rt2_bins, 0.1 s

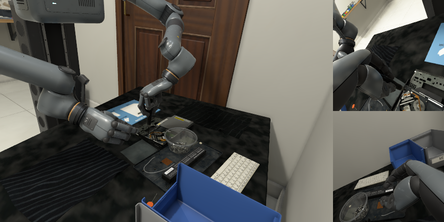R 514 -104 642, 30 81 -50, 94 -35 1, 8, tips 17 29 123, 25 64 125, 6 44 75, -13 40 67. L 452 56 624, 1 -5 -100, 53 85 -4, 8, tips 16 -34 123, 24 -57 124, 6 -59 124, -14 -43 56. Base. Camera 883 -468 960, -50 74 -44, 81 59 7

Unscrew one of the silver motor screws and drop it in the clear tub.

0 128 128 128 128 128 128 233 128 128 128 128 128 128 128 128 128 128 128 128 129 128 128 125 127 82 255 128 128 128 128 128 128 128 128 128 128 128 128 128 128 128
